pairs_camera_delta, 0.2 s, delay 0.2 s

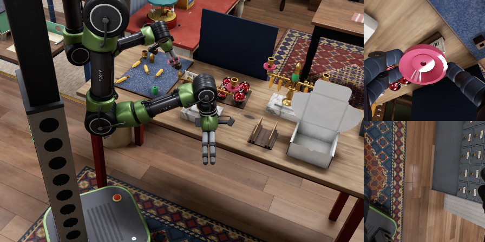R 97 119 1330, 6 100 4, -17 5 -98, 126, tips 0 -75 146, 12 74 147, -12 74 147. L -40 -289 1891, 32 59 74, -30 -68 67, 48, tips 0 32 145, 12 -33 147, -12 -32 147. Base. Camera 1221, 5 -75 -66

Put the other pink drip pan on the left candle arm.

R: position x=+0 y=+0 z=+0 thumb thumb_x=+0 thumb_y=+0 thumb_z=+0 index index_x=+0 index_y=+0 index_z=+0 middle middle_x=+0 middle_y=+0 middle_z=+0 | L: position x=+45 y=+9 z=-113 rotation rx=-3.5 ry=+6.9 rz=+11.9 grip=-15 thumb thumb_x=+0 thumb_y=-14 thumb_z=-3 index index_x=+0 index_y=+11 index_z=-2 middle middle_x=+0 middle_y=+10 middle_z=-2 | base forward=+0 left=+0 turn_left=+0.0
